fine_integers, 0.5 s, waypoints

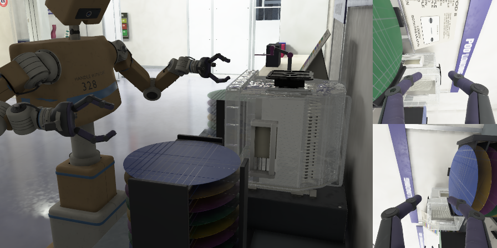R 400 -446 1193, 98 21 -1, 0 -1 -100, 54, tips 0 -36 146, 0 35 147. L 541 295 1217, 94 -34 0, 0 0 100, 54, tips 0 36 146, 0 -35 147. Base. Camera 885 -1255 1455, -31 91 -29, 95 32 -2
40015,-44608,119265,-13101,10543,-10557,5379,0,-3577,14624,0,3462,14679,54102,29541,121744,13548,9455,9467,5425,0,3610,14649,0,-3475,14693,0,0,0

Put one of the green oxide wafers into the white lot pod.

40210,-44261,111502,-13031,10552,-10531,5476,0,-3647,14623,0,3484,14683,42727,40436,119457,13081,10376,10312,5509,0,3672,14648,0,-3492,14697,-2,-11,-1
